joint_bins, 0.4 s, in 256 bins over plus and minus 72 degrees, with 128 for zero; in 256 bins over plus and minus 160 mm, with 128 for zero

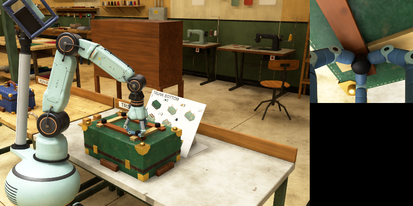R joints 55 2 117 11 55 -9, 216 -305 185, 0 0 -100, 62 -79 0, 22, tips 0 -19 131, 16 9 132, -16 9 132. Torso joints 160. Base. Camera -726 -1255 774, 71 63 -31, 66 -75 -1

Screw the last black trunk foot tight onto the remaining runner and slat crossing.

128 128 128 128 128 214 13 128 128 128 128 128 128 128 128 128 128 128 128 128
